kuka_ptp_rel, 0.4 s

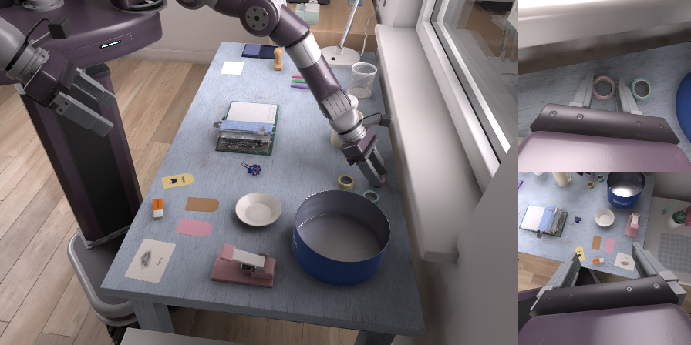R joints -6 15 22 135 115 38 6, 374 -31 316, 33 60 -73, 91 -40 8, 94. L joints 35 105 -12 51 -59 -10 -131, 603 531 25, 61 25 -75, 38 -93 0, 38. Torso joints 807. Camera 1008 -173 706, -59 45 -67, 60 80 1

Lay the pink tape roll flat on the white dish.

L: PTP_REL {A1 -0.01, A2 -4.73, A3 1.44, A4 6.12, A5 12.00, A6 -1.66, A7 -12.18}
L: GRIP(34.4)
